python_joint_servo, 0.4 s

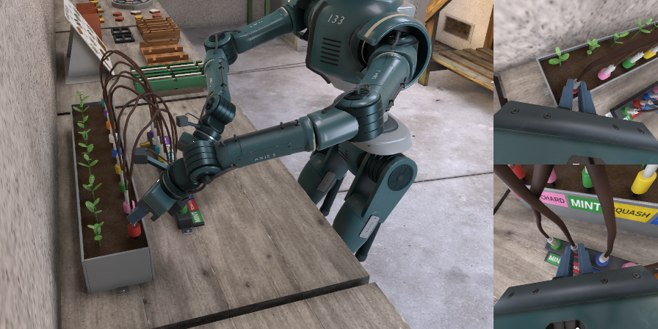R joints 74 -1 -97 75 35 -53 65, 554 151 72, 61 35 -70, 50 -87 0, 11. L joints 85 49 -98 58 123 -41 -44, 678 344 141, 58 -41 -71, -58 -81 -1, 11. Torso joints 421. Base. Camera 729 1196 744, -27 -82 -51, -95 31 0
right.servo_j([1.284, -0.013, -1.691, 1.301, 0.612, -0.930, 1.132])
right.gripper.move(0.011)
left.servo_j([1.487, 0.861, -1.713, 1.005, 2.152, -0.713, -0.766])
left.gripper.move(0.011)
torso.move(0.421)
base.move(0.000, 0.000, 0.000)

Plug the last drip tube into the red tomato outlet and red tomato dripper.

right.servo_j([1.242, -0.044, -1.710, 1.208, 0.637, -0.882, 1.092])
right.gripper.move(0.000)
left.servo_j([1.439, 0.801, -1.735, 0.904, 2.206, -0.723, -0.832])
left.gripper.move(0.000)
torso.move(0.423)
